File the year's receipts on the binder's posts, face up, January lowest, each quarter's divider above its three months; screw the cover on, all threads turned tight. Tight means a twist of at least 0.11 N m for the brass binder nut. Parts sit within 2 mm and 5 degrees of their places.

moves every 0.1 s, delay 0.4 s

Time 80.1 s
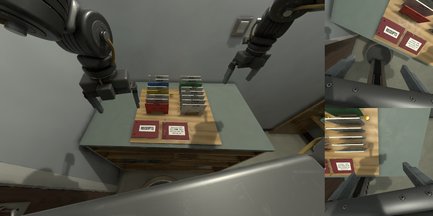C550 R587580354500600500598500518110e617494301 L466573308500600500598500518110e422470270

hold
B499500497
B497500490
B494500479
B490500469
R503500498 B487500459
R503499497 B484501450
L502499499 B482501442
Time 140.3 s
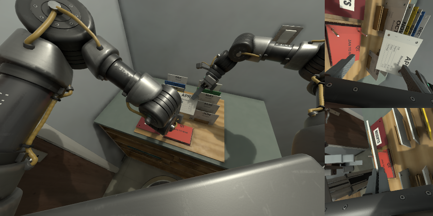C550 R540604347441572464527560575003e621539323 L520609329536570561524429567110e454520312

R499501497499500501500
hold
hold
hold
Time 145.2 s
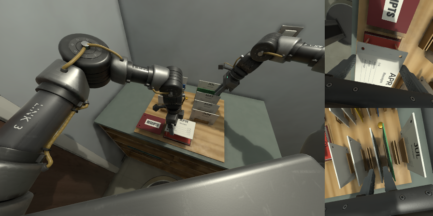C550 R583616372471595511533500594020e633537312 L519632326512599495534500594104e455537317

R500503500 L499503500
R499506500e499499501 L499507500
R500509500 L500510500
R500511500 L500515500
R500512500 L500519500
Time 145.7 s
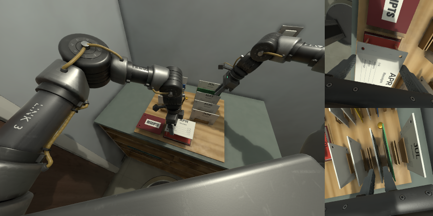C550 R583616373471595511533500594020e633537312 L518632326513599496534500594104e455537317

R500511500 L500523499
R500511500 L500524499
R500509499 L499518500
R500508499 L499511500
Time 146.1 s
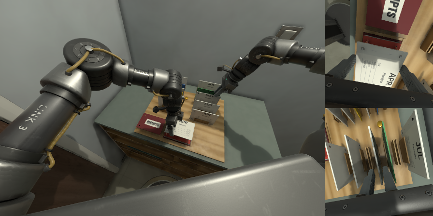C550 R583619373471595510533500594020e632538313 L518636326513599496534500594104e455540317

hold
R500502500
R499500500
R499500500500500500480 L500500500500500500510
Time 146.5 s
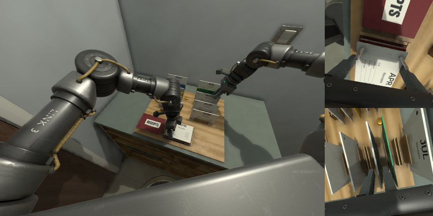C550 R583624373471595510533500594020e632540314 L518645326513599495534500594104e456547317

L500500500
hold
hold
hold
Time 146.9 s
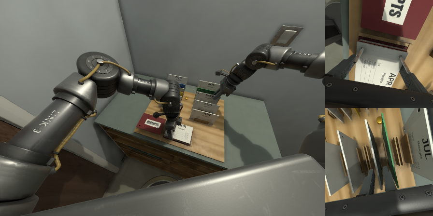C550 R583625373471595511534500594020e632540314 L518646326513599496534500594104e456547317

hold
R500492500 L500486500502500499500
R500483500 L500472501504500498500
R500465500 L500459501510500496500
R499450499500500500500 L501454502515500495500
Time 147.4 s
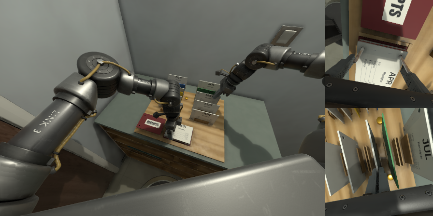C550 R583625373471595510533500594003e632540314 L518646326513599495534500594110e457548317

R497442497499500501500e498472494 L501460503518500494500e488465496
R492445493497500502500e494471497 L502471503519500493500
R481459484491500503500 L502477503520500492500
R470478475485500505500e486484508 L502478503519500492500
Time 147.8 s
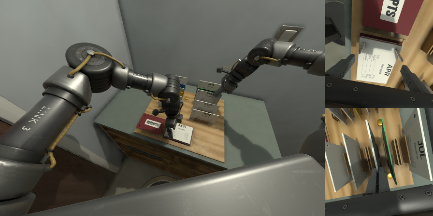C550 R583616373471595510533500594003e632535312 L518634326516599505534490594110e451536317

R463496469482500506500e485491511 L501478504519500493500
R460507466480500507500e487501513 L501477504520500493500
R460513464480500507500e489510514 L502478503519500493500
R460515464480500508500e490514514 L502479502518500494500
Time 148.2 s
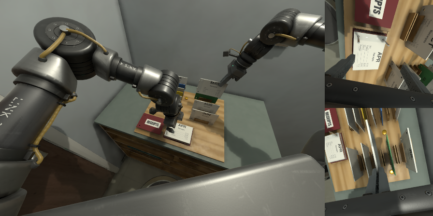C550 R580597370469595505533506594003e631527312 L519623328524593528532465588110e449529316

R460516464480499508500 L502485501513500496500
R460516464480500508500 L501491501508500497500
R460516464480500507500 L500497501
R461515466482500507500
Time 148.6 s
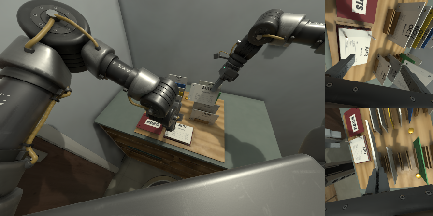C550 R562599355460589478532536588003e624528318 L520613329534577554526437573110e452522313

R470511473486500506500
R481507483491500504500
R491503491495500502500
hold
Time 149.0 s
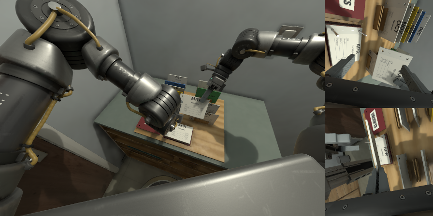C550 R546605340452575455526561574003e620537324 L520609329537570561523429567110e454520312

hold
hold
L500501501
L502504503
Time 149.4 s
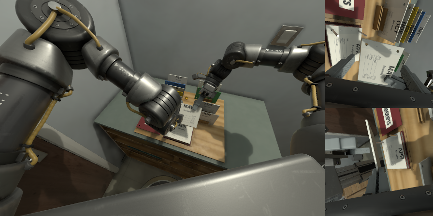C550 R540608334449568447524571567003e619541325 L520609329537570561523429567110e454520312

L503508508
L504512511
L503510510499499500500
L502507506
L501503502500500500500
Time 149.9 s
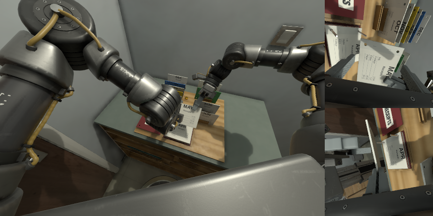C550 R540608334449567447524571567003e619541325 L521611331537570561524429567110e454522313

hold
hold
L500499500500500500487
hold
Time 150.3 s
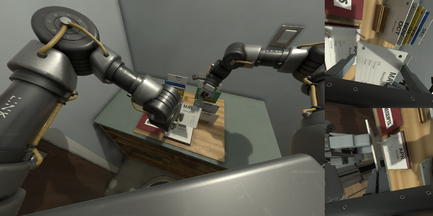C550 R540608334449567447524571567003e619541325 L522614334536570561523430567110e453526314

R500500500
L500500500
hold
hold
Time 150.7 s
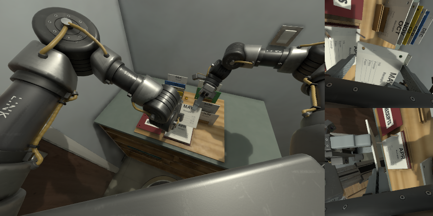C550 R540608334449567447524571567003e619541325 L522614334536570561523430567106e453526314

R499500500500500500517 L499500500500500500490
hold
hold
hold
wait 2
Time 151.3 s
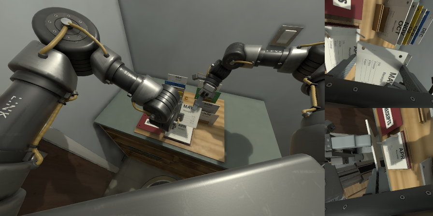C550 R540608334449567447524571567003e619542325 L522614334536570561523430567104e453526314

R501498501
R502495504
R506492509502500500500 L500502498497500501500
R511490514505500499500 L499506496492500503500
R518495514510500497500 L497510495488500504500
R523504508514500495500 L496513494484500505500
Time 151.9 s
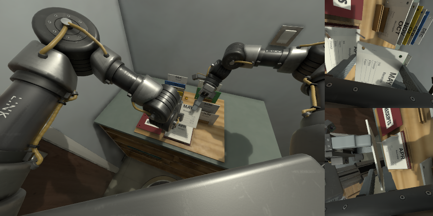C550 R540608334449567447524571567020e619541325 L522614334536570561523430567104e453526314

R525512503517500493500 L497514493482500506500
R526515501519500493500 L498515492481500507500
R527517500519500493500 L497515492482500507500
R527516500518500494500 L496515493482500506500
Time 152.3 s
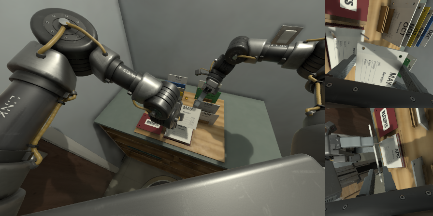C550 R544605339450572452525565571020e620538324 L522617333534577554526437573104e452526315

R526516501518500493500 L496515493481500506500
R526516501519500493500 L496514493481500507500
R526515501519500493500 L497513492482500506500
R526514500518500494500 L497513493484500506500
